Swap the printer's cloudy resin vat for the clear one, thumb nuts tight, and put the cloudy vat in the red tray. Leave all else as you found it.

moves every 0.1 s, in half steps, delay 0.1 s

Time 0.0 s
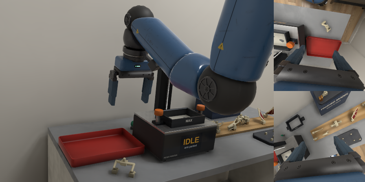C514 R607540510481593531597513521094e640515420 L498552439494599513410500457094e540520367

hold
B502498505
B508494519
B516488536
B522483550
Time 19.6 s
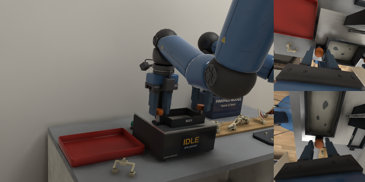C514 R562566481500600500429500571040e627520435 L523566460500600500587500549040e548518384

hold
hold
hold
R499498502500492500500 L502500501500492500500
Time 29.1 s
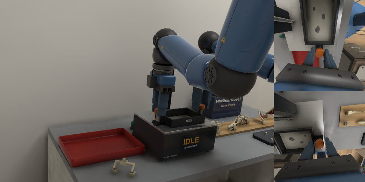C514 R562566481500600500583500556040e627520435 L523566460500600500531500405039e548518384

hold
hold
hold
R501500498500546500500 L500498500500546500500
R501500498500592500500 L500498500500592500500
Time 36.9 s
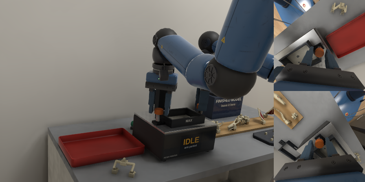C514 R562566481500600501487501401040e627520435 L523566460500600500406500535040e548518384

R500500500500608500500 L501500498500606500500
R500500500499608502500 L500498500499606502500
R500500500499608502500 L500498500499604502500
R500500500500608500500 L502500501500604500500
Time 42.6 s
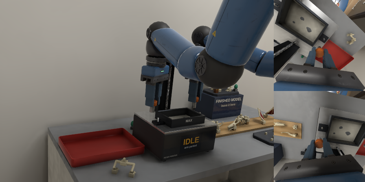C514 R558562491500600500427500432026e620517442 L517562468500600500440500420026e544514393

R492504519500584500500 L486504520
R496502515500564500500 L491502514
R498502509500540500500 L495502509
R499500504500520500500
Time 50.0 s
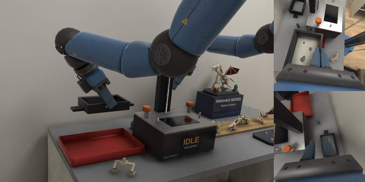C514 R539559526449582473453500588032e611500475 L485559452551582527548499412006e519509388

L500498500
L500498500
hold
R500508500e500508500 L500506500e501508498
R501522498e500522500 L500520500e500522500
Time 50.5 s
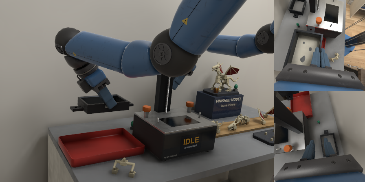C514 R539558526449582473453500588032e611500475 L485559452551582527548500412006e519509388

R501534498e500536500 L501534498e501536498
R500544500e499540502 L501544498e501542498
R500552500e499540502 L500550500e500542500
R500546500e499540502 L500544500e500540500
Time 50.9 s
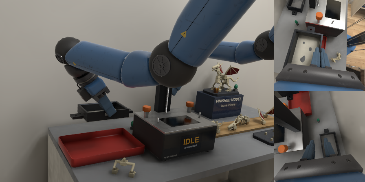C514 R539566526449582473453500588032e611506475 L485567452551582527548500412006e519515388

R500536500e500540500 L500534500e500540500
R500536500e500540500 L500536500e500540500
R501540498e500540500 L501538498e500542500
R501538498e500540500 L501536498e501540498
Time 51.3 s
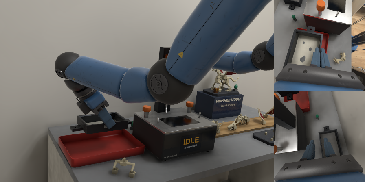C514 R539577526449582473453500588032e611517475 L485578452551582527547500412006e519527388

R501536498e500540500 L500536500e500540500
R500534500e500540500 L500534500e500540500
R500526500e501542498 L500524500e500540500
Re501526498 Le501524498
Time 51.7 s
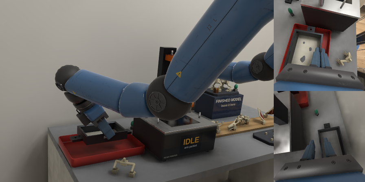C514 R539584526449582473453500588032e611524475 L485585452551582527548500412006e519533388

hold
hold
hold
hold
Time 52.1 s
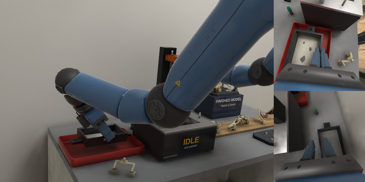C514 R539586526449582473453500588032e611527475 L485587452551582527548500412006e519536388

R500508500 L500504500
R503514500 L500510500
R503522500 L500518500
R501530498 L500524500
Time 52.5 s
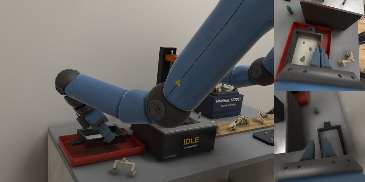C514 R539587526449582473452500588032e611527475 L485588452551582527548500412006e519536388

R501532498 L500526500502500501500
R501530498 L499526502
R500524500 L499520502
R500516500500500500468 L500512500500500500520
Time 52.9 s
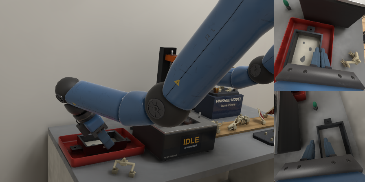C514 R540594526449582473453500588032e610526476 L485594452551582527547500412006e518536388

L501506498
L501504498
R500500500 L501504498500502500500
hold
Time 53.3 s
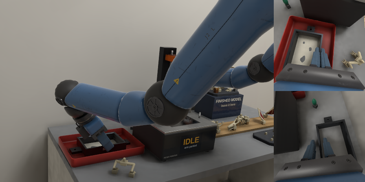C514 R540596526449582473453500588021e610525477 L485595452550582527547500412006e518535388

L500500500500500500500
hold
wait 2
R500496500 L501496498
R500486500e499484502 L501486498e501486498
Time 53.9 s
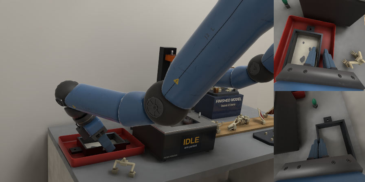C514 R540596526449582473453500588007e610525477 L485596452551582527547500412026e518535388

R500470500e497466503 L500472500e500468500
R500454500e500458500 L498458499e500458500
R501444498e501462496 L501448498e501460498
R501446498e501462496 L501448498e501460498
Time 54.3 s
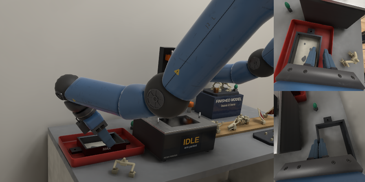C514 R540591526450582472452501588007e609519477 L485590452551582527547500412026e518530388

R500452500e501460498 L501454498e501460498
R500456500e500460500 L500458500e500460500
R500458500e500460500 L500460500e500460500
R500458500e500460500 L500460500e500460500
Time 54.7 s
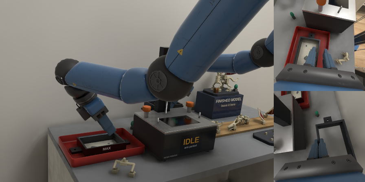C514 R540579526450582472452500588007e610508477 L485578452551582527547500412026e518518388

R501458498e500460500 L501460498e500460500
R501460498e500458500 L501460498e500458500
R503468500e497454503 L501470498e499458502
R502482501e496468505 L500484500e499472502
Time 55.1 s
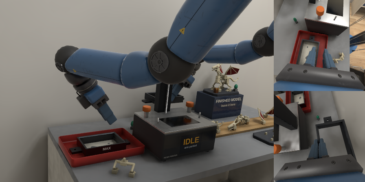C514 R540570526450582472452500588007e610499477 L485569452551582527547500412026e518509388

hold
hold
hold
hold
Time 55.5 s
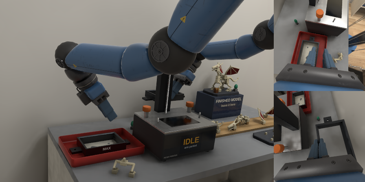C514 R540569526450582472452501588007e609497477 L485568452551582527547500412026e518508388

R501494498
R501484498 L501496498502502501500
R501472498 L503496500502504504518
R508456496 L504496501504506508500
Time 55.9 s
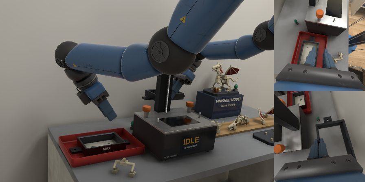C514 R540567526450582473453500588007e610498476 L485568452550582527546501411026e519508388

R521446494 L507496501505510509500
R546454489502500501500 L509492502508514512500
R569472482 L507490504510516516500
R581486469 L510490503510518519500
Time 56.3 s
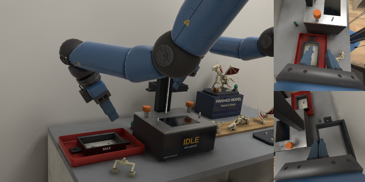C514 R545558525450582473453500588007e615503472 L486567453546584527539508408044e521510387

R581494456 L512488505511522522500
R571500437 L513488506511524522500
R560500422 L512488505511526522500
R553498411 L512490505509526523500
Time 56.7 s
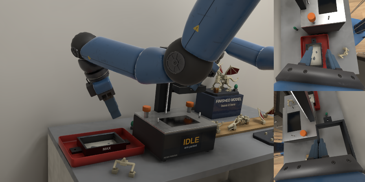C514 R562557515449582473453499588007e626513459 L488565454537589527522520404044e527512385

R548498408 L510490506509526523500
R537500406 L512488505508526522500
R522500409 L512486505508526522500
R493500411 L513488506506526524500
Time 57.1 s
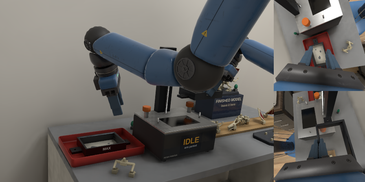C514 R572557496449582474453499588007e635520439 L491563455526593527498528404044e532515383

R465500414 L512488507505526522500
R447500417 L510490506505526522500
R439500420 L509490505505526522500
R432500425 L510488506502526523500
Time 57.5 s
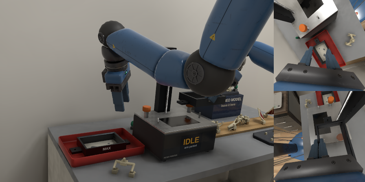C514 R567557476450582473453500588007e640521427 L494560457515595527473530408044e537516382

R427500434 L512488505501526521500
R430506450 L512488505502524520500
R441514464 L509490505502520517500
R461520481 L507494504500516513500
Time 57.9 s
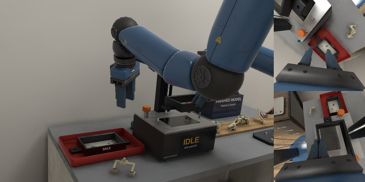C514 R551558462450582473452500588007e641521426 L496558458504596526451525416044e540518380

R482522493 L505494504499512510500
R494518501 L503494503499508507500
R499512502 L503496500501506506500
hold
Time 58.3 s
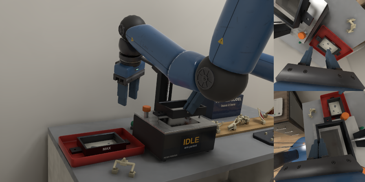C514 R546563459449582473452500588007e639521427 L497556459499597526442520421044e542518380

hold
R500498500
hold
hold
R502500501
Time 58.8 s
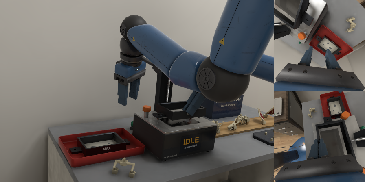C514 R546564459449582473453500588007e639521427 L497556459498597526440520422044e542518379

R502502501
R502504501
R499508502
R500508500
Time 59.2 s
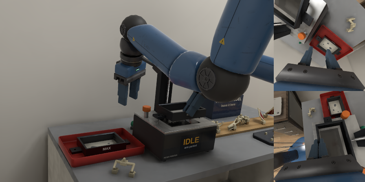C514 R546565460449582473453500588007e639521427 L497556459498597526440520422044e542518379

R500506500
hold
hold
hold
R503502500
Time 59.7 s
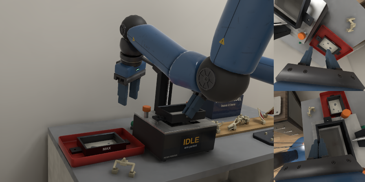C514 R546566460449582473453500588007e639521427 L497556459498597526440520422044e542518379

R502506501
R500512500
R500516500
R501514498
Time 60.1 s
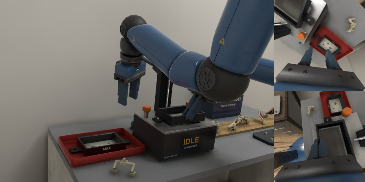C514 R546569460449582473453500588007e639521427 L497556459498597526440520422044e542518379

R500510500500500500526
R500504500
hold
hold
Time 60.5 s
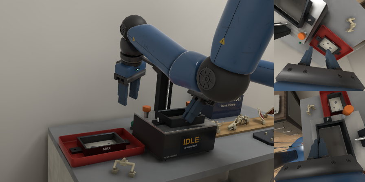C514 R546570460449582473453500588007e639521427 L497556459498596526440520422044e542518379

hold
hold
hold
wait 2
R500490500 L502500501
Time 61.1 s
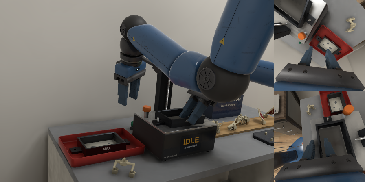C514 R546570460449582473453500588033e639521427 L497556459498597526440520422044e542518379

R500478500
R502464501501498498500 L503500503497500500500
R505454504504494498511 L505500504
R511458512514484499500 L505500504
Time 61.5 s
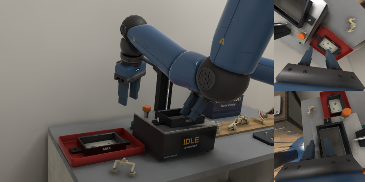C514 R546566460450582473452500588033e639521427 L498557459498597525440519422044e542518380

R522470521524470496500 L505500504498500499500
R530484530533454491500 L506500505497500500500
R535494539539444491500 L508500506497500500500
R538496542539438488500 L509500508496500499500
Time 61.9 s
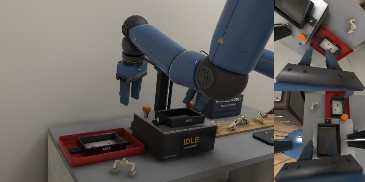C514 R551559464458588477434487574044e637521429 L499557460498597524440518422044e542518381

R539498540536436485500 L509500508496500499500
R535498539531434487500 L511502509494500501500
R530498536527432489500 L511502509494500501500
R517498530525428492500 L512502510496500499500
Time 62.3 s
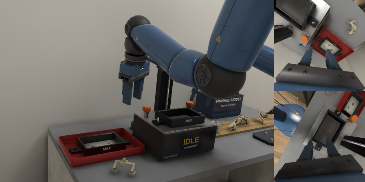C514 R559559473475596486406480529044e633521432 L501557462498598520440515421044e542517383

R506500524521428497500 L514502512496500499500
R500500518517428498500 L514502512493500499500
R496500517514426502500 L514502512493500499500
R494502516514426502500 L515502513493500499500
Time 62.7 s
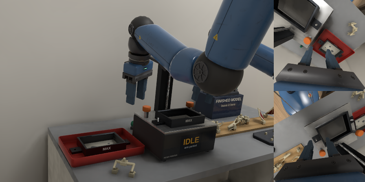C514 R561558479485598492405483473044e630520434 L504558464499599516440512421044e542516386

R494500516514426502500 L517502514493500499500
R494500516513426500500 L517502514493500499500
R496500517511426499500 L515502513494500501500
R494500516510424501500 L515502510494500501500
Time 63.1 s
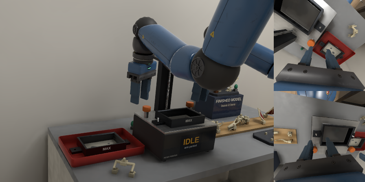C514 R560559483488599494435487425044e627519437 L507558467499599511441508420044e541515390

R494500516510424501500 L514502512493500499500
R496500517510426498500 L512500510
R496500517510426498500 L512500510496500499500
R494500516508426499500 L511502509496502499500
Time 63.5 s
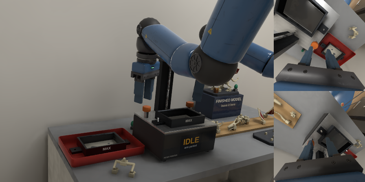C514 R559559487492600495487494401044e624518440 L510559470499600506441505420044e541513394

R494500516507426498500 L509502508496500499500
R494500516507424498500 L508500506496500499500
R496502515507424498500 L508500506497500500500
R496500517507426498500 L506500505497500500500
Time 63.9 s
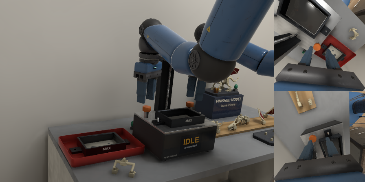C514 R557559491495600497550500413044e620517443 L512559472500600502440502420044e541512397

R496500517505426497500 L507500504497500500500
R496500515504428495500 L505500504
R496500515504434495500 L503500503
R497498510503450497500 L503500503498500499500
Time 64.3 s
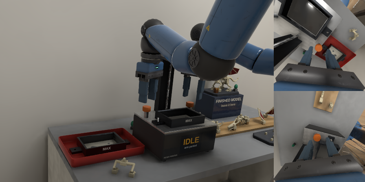C514 R556560494499600499585501447044e618516444 L514559473500600501440501420044e541511398

R498500506501468498500
hold
R500498500500496500500
hold
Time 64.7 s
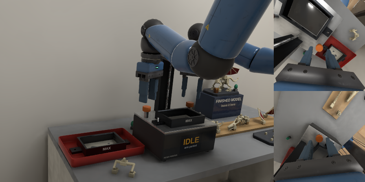C514 R556560496500600500596500471044e616515446 L514560473500600500440500420044e541511399

hold
R500504500 L500504500
R502510501 L500510500
R502520501 L501520498
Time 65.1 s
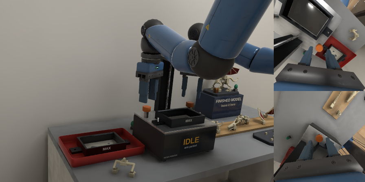C514 R556560496500600500596500472044e616515446 L514560473500600500440500420044e541511399

R500526500 L501526498499500502500
R500528500 L500528500
R502528501 L500526500
R502522501 L500520500
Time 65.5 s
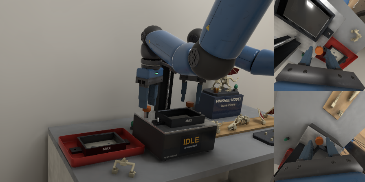C514 R556565496501600500596500472044e617515445 L514565473500600499440499420044e542511399

R500514500502500501460 L500514500502500501460
R500506500502500501460 L500506500502500501460
R500500500500500500460 L501500498500500500460
hold
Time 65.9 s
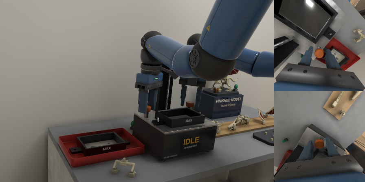C514 R556569496500600501596500472044e617516445 L514569473499600500440499420044e542511398

R500500500500500500469
R500500500 L500500500500500500471
R500498500 L500498500
R500492500 L500492500
